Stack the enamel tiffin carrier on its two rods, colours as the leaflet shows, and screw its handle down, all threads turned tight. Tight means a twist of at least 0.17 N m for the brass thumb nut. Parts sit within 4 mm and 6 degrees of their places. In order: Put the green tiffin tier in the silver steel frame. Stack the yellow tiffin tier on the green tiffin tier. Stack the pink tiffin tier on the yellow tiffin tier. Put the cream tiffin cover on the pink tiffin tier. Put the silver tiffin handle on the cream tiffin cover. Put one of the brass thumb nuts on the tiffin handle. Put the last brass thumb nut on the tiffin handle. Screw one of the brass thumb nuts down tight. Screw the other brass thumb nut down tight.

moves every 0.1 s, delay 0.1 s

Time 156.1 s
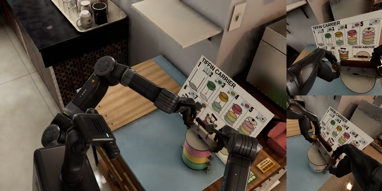C546 R569720397474596513543500590032t515523624i523570625m507570625r490540566l479540559e546708303 L549721427527596488456501410032t515477624i524430626m506430626r490460566l478461559e467688463

hold
Rt500501500i500499500m500498500 Lt500498500i500503500m500502500
Rt500504500i500496500m500495500 Lt500494500i500506500m500505500
Lm500506500
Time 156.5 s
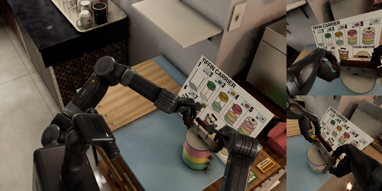C546 R570721397474596513543500590031t515523624i523570625m507569625r490540566l478539560e546708304 L549721427527596488456501410030t515476624i524431626m506430626r490460566l479460559e467689463

Rt500504500i500495500m500495500 Lt500495500i500506500m500506500
Rt500504500i500495500m500495500 Lt500495500i500501500m500506500
Ri500495500m499500500 Lt500499499i500503499m500502499
Rt500501500i500495500 Lt500493498i499505498m500503498r500500499l500500499
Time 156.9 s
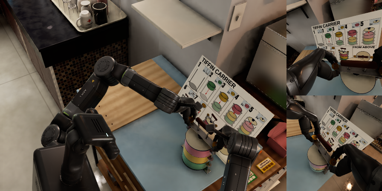C546 R570721398474596513543500590022t515528624i523564625m507565626r490540566l478539560e546708304 L549721427527596488456501410021t515472625i524435626m506436626r490460566l479460559e467689463

Rt501503499i500498499m500497498l500500499 Lt501487496i499508498m500506497r500500497l500500497
Rt501509498i499496498m500493498r500500497l501501498 Lt501484496i499509498m500508497
Rl501500497 Lr500500497
R499499499500501500500t501510498i499495499r500500497l501501497 L499498500500501500500t502485496i498509497r500500497l501499498
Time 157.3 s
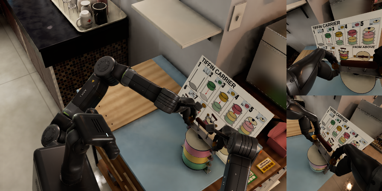C546 R570721398474596513543500590019t515529624i523563625m506564625r490540564l479539558e546708304 L549721427527596488456501410019t515470624i524436626m506436625r490460563l479460557e467689463

R498499499500516500500r500500497 L499498500500516500500l501499498
R498499499500536500500r500500497l501500497 L500499501499536500500r500500497l500499498
R497499499500550500500r500500497l500500498 L500499502499550500500r500500497l500500498e476525531
R496499499500554500500t501510497m500494498r500500497l500500498e493477498 L501498502500554500500
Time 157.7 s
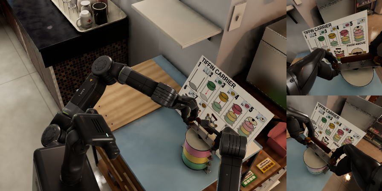C546 R569721398481596522576500565019t515529624i523563625m506564625r490540561l479539555e545704299 L549721428518596478424499435019t515470624i523436625m506436625r490460560l479459554e461695471

R496499499500554500500t501512496i499494498m500493497r500501497l500500498 L501498502500554499500r500499497l500500498
R497499500500554500500t502514496m500492497l500501498 L502499501500553499500
R497498501500553500500i499493498r500501498l500501498 L502498501500552499500
R496498501500554500500i499494498 L503498500500554499500r499499499l500499499e528527490
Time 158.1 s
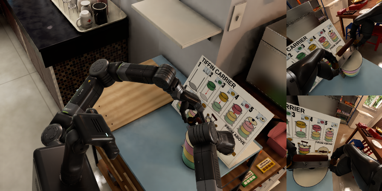C546 R569721398501596529600500497018t514530624i523562625m506564625r490541558l479540552e542694307 L549721428499596471400499503019t516470624i523436625m506437625r490459557l479459552e460705475

R497498501500549500500r499501499l500501499e485478548 L502498499500549499500
R497498501500530500500 L501498499499530499500
R498498500 L499498498500512499500t498484495m500505498r500499499
Rt504514496r500501499l500501499 L498498497
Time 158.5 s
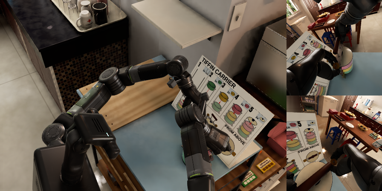C546 R570721398514595526588500453018t513530624i523562625m506564625r490542557l478541552e538688319 L550721428487596474411501546019t518471625i524436625m505438625r490458557l478458551e469711471

Rt504513496i499495498
Rt503509498i500497499m499494498r500501499
R498498500500500500500t503510497i499496498m499493497 Lt497484495
Rt501505499i500498500m500496499 Lt498492498i500505499m501502499
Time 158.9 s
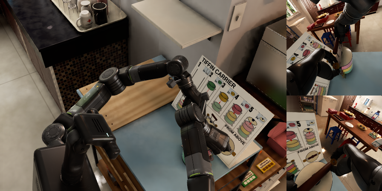C546 R569721398514596526589500453019t514530624i524563625m506565625r490543556l478542551e538688319 L550721428487596474411501546019t517471624i524436625m505438625r490458556l478458551e468711471

Rt499500500i500499500m501500500e497495502 Lt501500500i500500501m500501500
R499499500500501501500t500499500i500501500m501501500 L499498498500501501500t500501500i500499500m500499500
Rt500498500i500501500m500501500e496494502 Lt500502500i499498500m500498500
R499499499500489500500t500498500i500502500m500502500 L498499498500490500500t500502500i500498499m500497500
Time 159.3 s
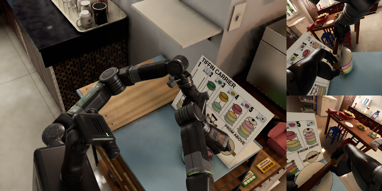C546 R569721398513596526588500453022t514528624i524564625m507567626r490543556l478542551e537686319 L550721428486596474412500547022t517473625i524435626m505437625r490458556l478458551e469711471

R500498498500469500500t500497500i500503500m500502500 L496500499501469500500t500502500i500497500m500497500
R501499497500453500500t501496500i500505500m500504499r500500503l500500502 L495500499501453500500t500504499i500496499m500494500r500500503l500501501
R501499496500448500500r500499504l501498505 L496499497500448500500t499503500i500497500m501495501r500501504l501503503
R502499497501447500500i500503500r500498507l501496505 L497499497500447500500r500503504l501502505
